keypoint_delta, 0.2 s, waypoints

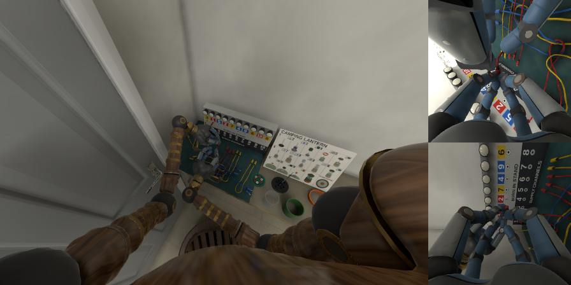R -7 751 463, 41 0 91, -64 71 29, 35, tips 0 -27 179, 28 0 179, 0 27 179, -27 0 179. L 21 762 556, 75 66 5, -57 67 -47, 0, tips 0 9 180, 12 -4 181, 0 -7 179, -10 1 180. Base. Head -10 54. Camera 945, 0 81 58, 100 0 0

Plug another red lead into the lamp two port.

R502499502499503502498503500t500500500i500500500m500500500r501500500 L500500500t500466474i451503457m500546459r546499459 B500500500 E500500
